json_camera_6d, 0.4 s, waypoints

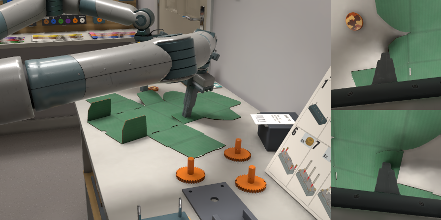R 72 10 1315, -16 83 53, 61 51 -61, 0. L -81 -83 1484, -1 93 36, 63 29 -72, 0. Base. Camera 501, 1 -93 -36
{"right": {"position": [0.072, 0.010, 1.315], "rotation": [0.779, -0.224, 0.585, 0.605, 0.510, -0.611], "gripper": 0.000}, "left": {"position": [-0.081, -0.083, 1.484], "rotation": [0.773, -0.220, 0.595, 0.635, 0.287, -0.718], "gripper": 0.000}, "base": [0.000, 0.000, 0.000]}

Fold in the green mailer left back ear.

{"right": {"position": [0.072, 0.018, 1.319], "rotation": [0.778, -0.218, 0.589, 0.606, 0.508, -0.612], "gripper": 0.000}, "left": {"position": [-0.053, -0.092, 1.443], "rotation": [0.779, -0.218, 0.587, 0.626, 0.279, -0.728], "gripper": 0.000}, "base": [0.000, 0.000, -0.001]}
